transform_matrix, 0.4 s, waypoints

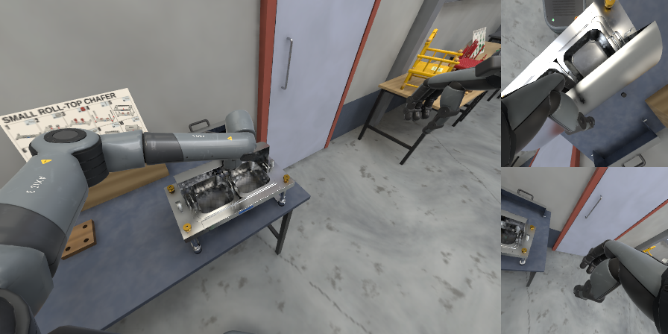R 560 -329 530, 1 1 -100, 98 17 1, 36, tips 17 20 123, 26 73 124, 6 73 124, -15 73 121. L 651 180 281, 66 54 -52, 43 28 86, 30, tips 17 -23 123, 26 -70 125, 6 -70 125, -15 -70 121. Base. Camera 131 10 775, 70 8 -71, 12 -99 0
right matrix: -0.173 0.985 0.007 0.560 0.985 0.173 0.009 -0.329 0.007 0.008 -1.000 0.530; gripper: 0.036; thumb: 0.017 0.020 0.123; index: 0.026 0.073 0.124; middle: 0.006 0.073 0.124; ring: -0.015 0.073 0.121
left matrix: -0.609 0.433 0.664 0.651 0.792 0.284 0.541 0.180 0.046 0.855 -0.516 0.281; gripper: 0.030; thumb: 0.017 -0.023 0.123; index: 0.026 -0.070 0.125; middle: 0.006 -0.070 0.125; ring: -0.015 -0.070 0.121
base: 0.000 0.000 0.000

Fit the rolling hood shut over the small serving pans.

right matrix: -0.173 0.985 0.007 0.560 0.985 0.173 0.009 -0.330 0.008 0.008 -1.000 0.530; thumb: 0.016 0.020 0.123; ring: -0.015 0.072 0.121
left matrix: -0.609 0.435 0.663 0.652 0.792 0.287 0.539 0.182 0.044 0.854 -0.519 0.282; thumb: 0.017 -0.024 0.124; index: 0.025 -0.070 0.125
